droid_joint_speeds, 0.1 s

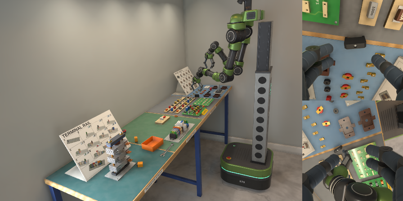R joints -16 5 142 -21 -110 -162, 427 -159 330, 0 0 -100, -97 26 0, 40, tips 0 -29 146, 12 28 147, -12 28 147. L joints -34 11 88 -21 -61 -135, 536 -63 94, 3 -16 -99, 100 6 2, 58, tips 0 38 146, 12 -38 147, -12 -37 147. Torso joints 737. Base. Camera -293 2187 779, 51 -80 -31, -85 -51 -10

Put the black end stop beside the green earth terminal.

[0.00, 0.00, 0.00, 0.00, 0.00, 0.00, 0.68, 0.000, 0.000, 0.000, 0.000, 0.000, 0.000, 0.000, 0.000, 0.000, -0.02, 0.02, -0.08, -0.02, 0.05, 0.04, 0.54, 0.000, 0.000, 0.000, 0.000, 0.000, 0.000, 0.000, 0.000, 0.000, 0.000, 0.000, 0.000, 0.00]
